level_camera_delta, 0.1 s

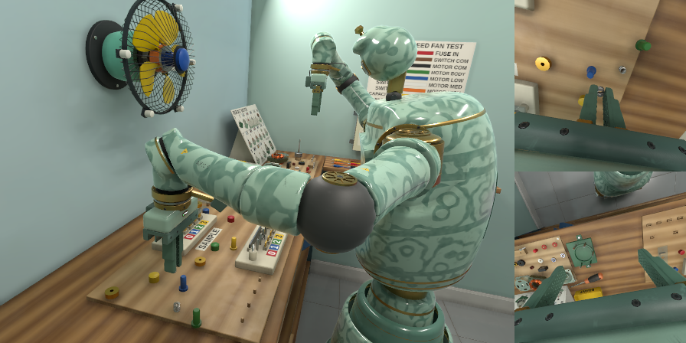R 213 104 1105, 0 100 0, -26 0 -96, 110. L -138 345 505, -1 100 1, -27 0 -96, 10. Base. Camera 426, 2 30 96, 100 -6 0

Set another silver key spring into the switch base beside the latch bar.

R500500500 L533486533500500499490 B500500500
